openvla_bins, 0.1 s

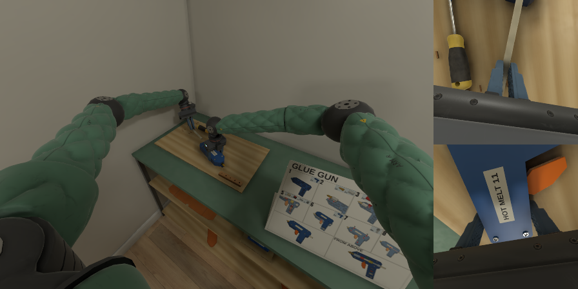R -8 65 918, 0 76 65, 83 -37 42, 70. L -162 -112 1065, 29 92 25, -82 37 -43, 10. Base. Head 20 40. Camera 1480, 0 -76 -65

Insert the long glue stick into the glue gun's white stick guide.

128 128 128 128 128 128 127 129 134 132 128 128 128 0 128 128 128 128 128
